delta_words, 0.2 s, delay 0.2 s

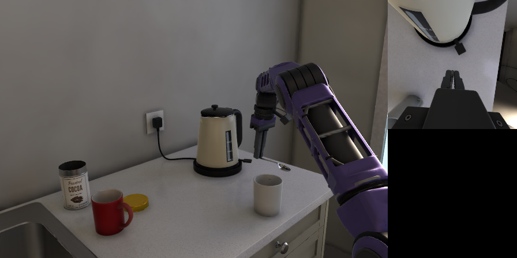R 209 415 1068, -8 99 10, 79 -1 62, 8. Camera 503, -1 29 96, 100 2 0

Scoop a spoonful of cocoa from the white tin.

R left 86 up 40 near 26 tipaway 5 ccw 4 tipleft 6 close 8
